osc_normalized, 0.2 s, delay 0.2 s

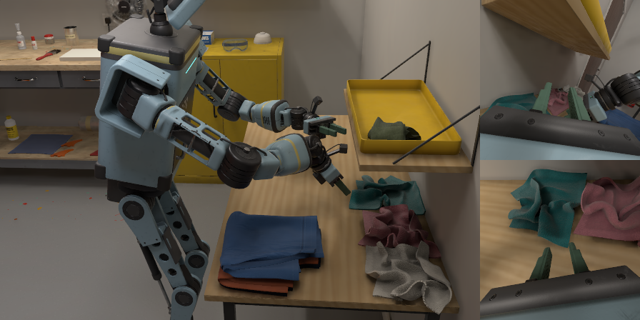R 602 -69 877, 58 21 -79, 34 -94 0, 34. L 588 74 1014, 63 -78 8, -78 -62 6, 33. Base. Camera 452 -1548 1717, -11 89 -45, 99 11 -4

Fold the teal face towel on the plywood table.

[0.000, 0.000, 0.000, 0.000, 0.000, 0.000, 0.39, 0.146, 0.047, -0.002, -0.027, 0.063, 0.180, 0.40, 0.000, 0.000, 0.000]
